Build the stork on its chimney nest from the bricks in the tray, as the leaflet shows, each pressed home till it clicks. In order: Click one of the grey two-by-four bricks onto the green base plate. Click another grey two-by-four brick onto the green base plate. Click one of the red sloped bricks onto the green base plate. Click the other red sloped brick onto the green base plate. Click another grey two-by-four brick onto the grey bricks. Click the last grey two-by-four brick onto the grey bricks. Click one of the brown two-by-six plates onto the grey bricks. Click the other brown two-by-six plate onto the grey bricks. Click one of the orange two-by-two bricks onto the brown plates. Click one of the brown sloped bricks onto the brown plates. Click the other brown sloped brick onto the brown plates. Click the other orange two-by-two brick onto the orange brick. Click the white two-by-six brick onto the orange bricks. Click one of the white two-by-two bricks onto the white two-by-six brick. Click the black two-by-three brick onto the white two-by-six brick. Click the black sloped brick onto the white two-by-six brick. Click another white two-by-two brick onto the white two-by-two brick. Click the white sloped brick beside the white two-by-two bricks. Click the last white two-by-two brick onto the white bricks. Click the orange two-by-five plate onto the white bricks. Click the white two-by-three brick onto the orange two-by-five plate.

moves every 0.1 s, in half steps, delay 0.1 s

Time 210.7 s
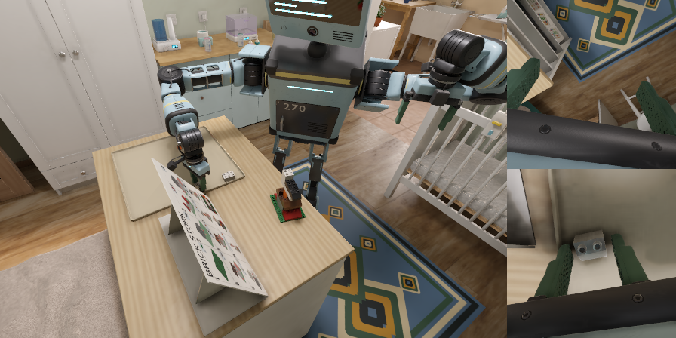C542 R450683425500600500427500569038e421607494 L625603413500600500597500474110e688584439

R500500500500500500469
hold
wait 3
R500488500
R500460500e499480503
R509434496500512500500e499470503
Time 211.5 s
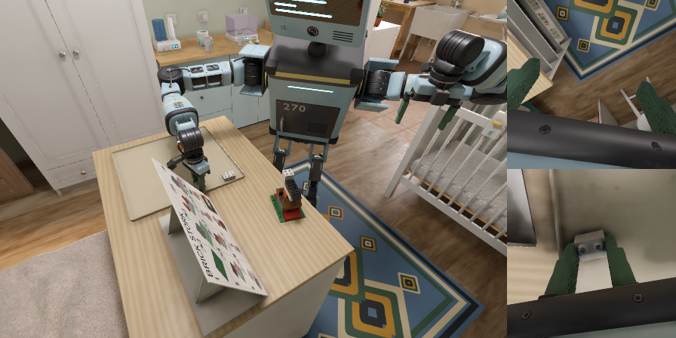C542 R450681425500600500427500569031e421607494 L625603413500600500597500474110e688584439

R531422493500538500500
R555424486502558499500
R575436478502566499500
R586446474500566500500
R589452475500566500500e526470443
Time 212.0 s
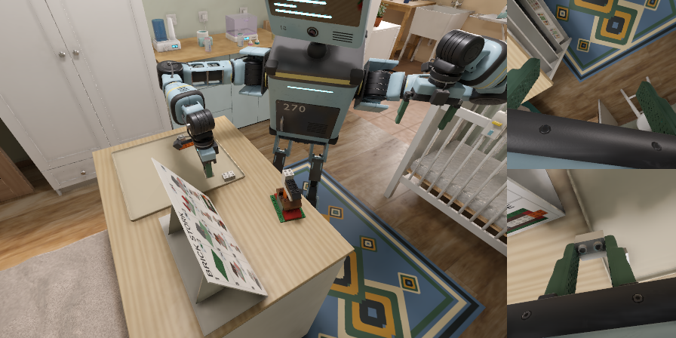C542 R463662421500600500463500593031e423600489 L625603413500600500597500474110e688584439

R593450474499568498500e533466439
R595454473499568498500e538468437
R595458473501568497500e544472434
R595464475502570499500e550468434
R597466474500568500500
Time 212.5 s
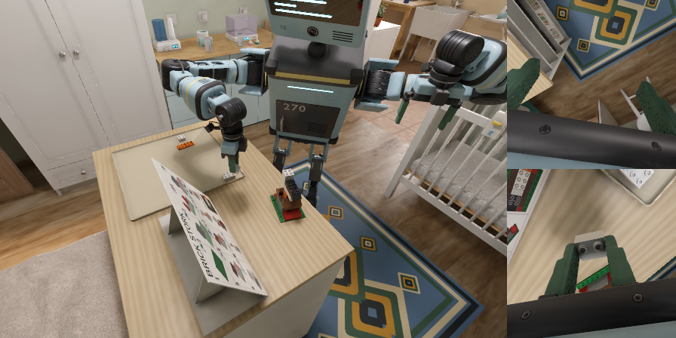C542 R489650415500600500526500597031e432592472 L625604413500600500597500474110e688584439

R598468472500568500500
R598476472499568498500
R601480473499568498500e572476441
R601484473500566500500e581474444
R601484473500566500500e584476449
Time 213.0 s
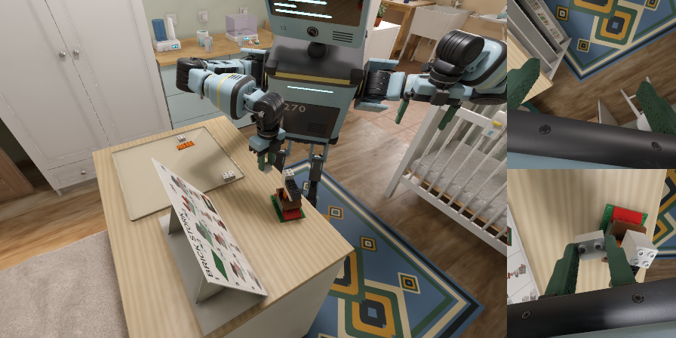C542 R516643408500600500578501562031e450584455 L625603413500600500597500474110e688584439

R591492475500560500500e578484458
R570506480500544500500e563494468
R544516488499526498500
R519514495497510499500
R504510499
